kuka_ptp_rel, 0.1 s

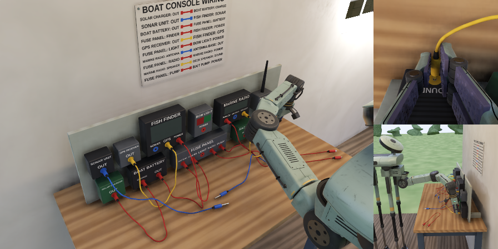R joints 8 104 96 67 -94 -87 -76, 750 -417 58, 20 0 -98, -3 100 0, 11. Torso joints 610. Base. Camera 52 596 853, 67 -48 -56, -58 -82 1

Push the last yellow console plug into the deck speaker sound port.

PTP_REL {A1 0.17, A2 -0.14, A3 0.00, A4 -0.66, A5 0.09, A6 -0.02, A7 0.49}
GRIP(0.5)
